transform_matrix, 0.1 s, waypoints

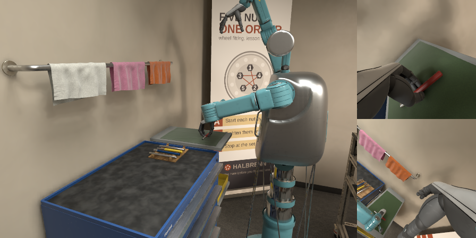R 338 -78 1595, 0 0 -100, 100 0 0, 96, tips 15 -12 123, 21 106 124, 4 106 125. L 461 -51 975, 1 0 -100, -100 -4 -1, 13, tips 16 -35 123, 21 -62 125, 4 -63 124. Base. Camera -27 1288 1439, 44 -86 -24, -89 -46 -1
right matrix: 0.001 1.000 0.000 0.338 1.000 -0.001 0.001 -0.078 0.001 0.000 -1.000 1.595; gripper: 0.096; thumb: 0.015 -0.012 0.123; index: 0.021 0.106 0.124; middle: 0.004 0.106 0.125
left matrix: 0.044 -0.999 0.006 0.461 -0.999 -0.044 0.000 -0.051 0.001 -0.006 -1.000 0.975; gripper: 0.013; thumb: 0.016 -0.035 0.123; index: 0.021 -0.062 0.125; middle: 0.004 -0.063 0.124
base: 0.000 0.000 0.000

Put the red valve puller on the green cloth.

right matrix: 0.000 1.000 0.000 0.337 1.000 0.000 0.001 -0.078 0.001 0.000 -1.000 1.595
left matrix: 0.044 -0.999 0.006 0.461 -0.999 -0.044 0.000 -0.051 0.001 -0.006 -1.000 0.978; gripper: 0.023; thumb: 0.015 -0.027 0.125; index: 0.021 -0.065 0.126; middle: 0.004 -0.064 0.125
base: 0.000 0.001 0.000
